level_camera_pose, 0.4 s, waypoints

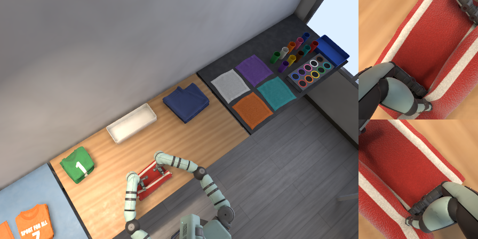R -20 1853 364, 41 67 -62, -49 73 47, 0, tips 14 31 105, 18 43 106, 4 44 104. L -146 1850 258, 47 67 -57, 31 -73 -61, 3, tips 12 -24 106, 18 -39 104, 4 -41 104. Base. Camera 2662, 5 92 39, 100 -5 0
R495963341541567438451573547000t500500500i500500500m500500500 L464963315547567443531427439003t500500500i500500500m500500500 B500500500

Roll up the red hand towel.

R494961342527585454442552562027t499487500i499518500m499517501 L464961315536585462543449425027t501506499i500477502m499483500
